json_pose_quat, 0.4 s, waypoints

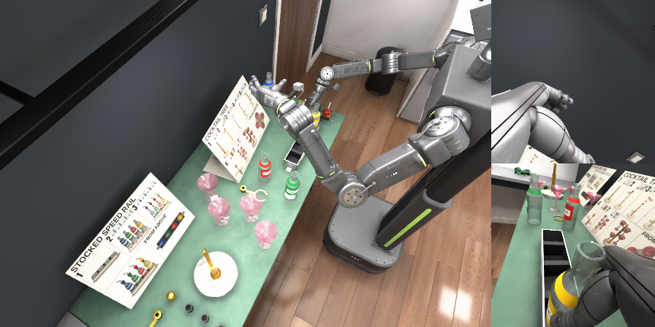R 512 -60 116, -38 25 -89, 52 85 2, 56, tips 13 6 104, 18 73 106, 3 75 105, -11 71 102, -23 71 92. L 615 278 560, 36 -91 -19, -93 -37 0, 81, tips 13 10 103, 18 -89 104, 3 -90 105, -11 -90 102, -24 -88 86. Base. Camera 303 946 1205, 29 -46 -84, -87 -49 -3
{"right": {"position": [0.512, -0.060, 0.116], "rotation": [0.223, -0.261, -0.936, -0.074], "gripper": 0.056, "thumb": [0.013, 0.006, 0.104], "index": [0.018, 0.073, 0.106], "middle": [0.003, 0.075, 0.105], "ring": [-0.011, 0.071, 0.102], "little": [-0.023, 0.071, 0.092]}, "left": {"position": [0.615, 0.278, 0.560], "rotation": [0.358, 0.637, -0.434, 0.527], "gripper": 0.081, "thumb": [0.013, 0.010, 0.103], "index": [0.018, -0.089, 0.104], "middle": [0.003, -0.090, 0.105], "ring": [-0.011, -0.090, 0.102], "little": [-0.024, -0.088, 0.086]}, "base": [0.000, 0.000, 0.000]}

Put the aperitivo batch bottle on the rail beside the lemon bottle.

{"right": {"position": [0.545, -0.095, 0.162], "rotation": [0.229, -0.331, -0.910, -0.096], "gripper": 0.081, "thumb": [0.013, -0.011, 0.104], "index": [0.018, 0.089, 0.105], "middle": [0.003, 0.090, 0.105], "ring": [-0.010, 0.091, 0.102], "little": [-0.024, 0.088, 0.085]}, "left": {"position": [0.608, 0.309, 0.401], "rotation": [0.333, 0.659, -0.529, 0.418]}}
